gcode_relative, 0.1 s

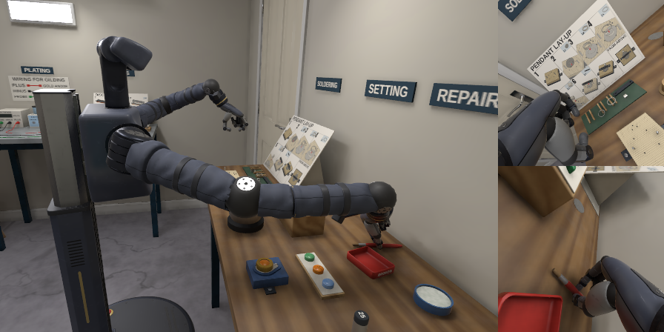R 686 -515 16, 37 -18 -91, 45 89 0, 0, tips 15 36 124, 16 57 126, 7 44 65, -10 41 58, -21 40 52. L 529 200 203, 0 0 -100, -96 26 0, 19, tips 17 -23 106, 17 -70 107, 6 -43 74, -10 -40 66, -21 -39 60. Base. Camera 41 -1014 464, 40 86 -31, 91 -41 3

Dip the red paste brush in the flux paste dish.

T1 G91 G1 X-0.8 Y0.8 Z5.1 A0.0 B0.0 C0.0 S0.3
T2 G91 G1 X0.0 Y0.0 Z0.0 A0.0 B0.0 C0.0 S18.4
